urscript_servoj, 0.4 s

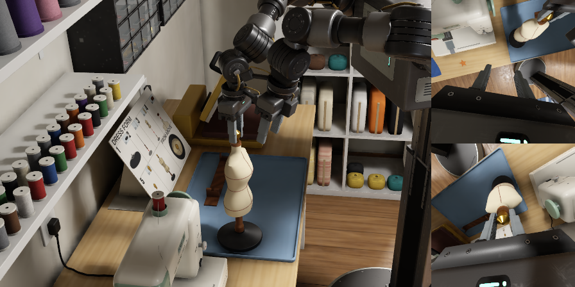R joints 113 -22 -133 58 -53 44 -143, 578 79 366, 0 0 -100, 64 77 0, 27. L joints 127 42 -119 107 -65 21 -74, 543 278 473, 17 -19 -97, -76 -65 0, 50. Torso joints 892. Base. Camera 904 1485 1167, -16 -85 -50, -98 21 -5
servoj([1.9699, -0.3893, -2.3284, 1.0137, -0.9178, 0.7661, -2.4921]) # right
rq_move(192) # right
servoj([2.2196, 0.7398, -2.0707, 1.8658, -1.1273, 0.3704, -1.2831]) # left
rq_move(139) # left
set_torso([0.892])
set_base([0.000, 0.000, 0.0000])

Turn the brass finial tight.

servoj([1.9517, -0.3868, -2.2942, 0.9885, -0.9766, 0.7488, -2.3521]) # right
rq_move(254) # right
set_base([0.000, 0.000, -0.0004])
